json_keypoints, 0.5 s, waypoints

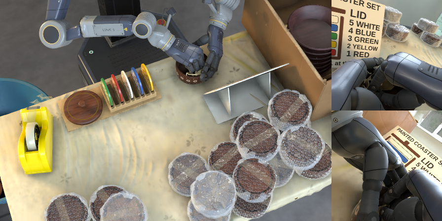R 543 21 21, 33 27 -90, 76 50 43, 0, tips 17 44 122, 26 50 126, 4 35 118, -10 43 55, -22 42 51. L 518 4 39, -3 -82 -57, -100 6 -2, 96, tips 17 4 125, 31 -126 113, 5 -116 122, -12 -113 119, -28 -99 105. Camera 1363 -508 1408, -46 22 -86, 46 89 -2
{"right": {"points": [503.6, -11.7, 129.2, 535.9, 15.7, 16.5, 551.0, 25.6, 25.0], "thumb": [17.3, 44.0, 121.7], "index": [25.8, 49.9, 125.7], "middle": [4.4, 35.1, 117.8], "ring": [-9.9, 43.4, 55.4], "little": [-21.9, 42.1, 50.5]}, "left": {"points": [522.6, 102.2, 108.1, 460.6, 7.3, 38.0, 576.3, 0.5, 40.8], "thumb": [17.0, 4.2, 125.0], "index": [31.0, -126.4, 113.2], "middle": [4.6, -116.0, 122.5], "ring": [-12.4, -113.4, 118.5], "little": [-27.8, -98.6, 105.3]}}

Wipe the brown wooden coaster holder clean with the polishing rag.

{"right": {"points": [511.8, -18.1, 136.5, 527.1, -11.5, 17.3, 541.1, 2.2, 21.5], "thumb": [18.9, 67.1, 109.4], "index": [17.2, 30.8, 116.5], "middle": [3.8, 32.5, 116.2], "ring": [-10.0, 43.4, 55.1], "little": [-21.6, 41.8, 50.3]}, "left": {"points": [523.9, 101.9, 104.0, 460.4, 7.1, 35.2, 576.0, 0.4, 35.3], "thumb": [14.5, -28.9, 126.4], "index": [31.2, -127.6, 112.2], "middle": [4.0, -90.9, 126.2], "ring": [-12.1, -104.4, 121.8], "little": [-27.3, -97.3, 106.0]}}
